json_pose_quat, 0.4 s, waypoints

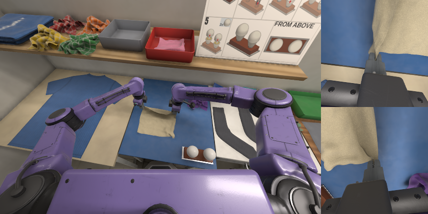R 480 -97 66, 0 0 -100, 98 -19 0, 2. L 525 131 67, 1 0 -100, -98 19 -1, 2. Base. Head 0 57. Camera 120 0 695, 54 0 -84, 0 -100 0
{"right": {"position": [0.480, -0.097, 0.066], "rotation": [0.001, -0.770, -0.638, 0.000], "gripper": 0.002}, "left": {"position": [0.525, 0.131, 0.067], "rotation": [0.003, -0.635, 0.772, -0.001], "gripper": 0.002}, "base": [0.000, 0.000, 0.000], "head": [0.000, 1.001]}

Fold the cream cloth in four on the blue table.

{"right": {"position": [0.433, -0.091, 0.081], "rotation": [0.001, -0.767, -0.641, 0.001], "gripper": 0.003}, "left": {"position": [0.477, 0.138, 0.081], "rotation": [-0.001, -0.637, 0.770, 0.002], "gripper": 0.003}, "head": [0.002, 1.002]}
